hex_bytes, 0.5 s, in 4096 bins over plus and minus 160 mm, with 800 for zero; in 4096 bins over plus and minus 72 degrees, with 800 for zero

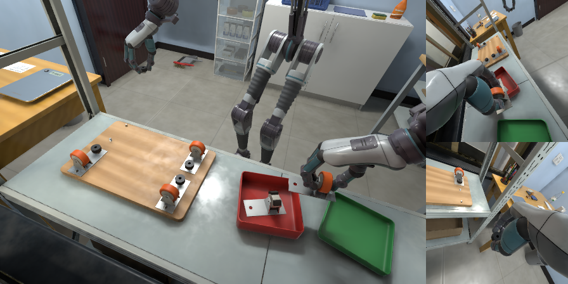R -253 408 845, 0 100 0, -87 0 -50, 19, tips 22 38 153, 33 79 154, 9 76 154. L 291 410 310, 1 100 0, 96 -1 -27, 23, tips 21 -36 153, 33 -80 155, 9 -80 155. Base. Camera 1253, 5 69 72, 100 -7 0

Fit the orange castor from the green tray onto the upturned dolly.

800800800800800800F8580E8477EF8027CF7F97FD7D97F492022C7FA7FF7F2644EE6800800800800800800800800800800800800
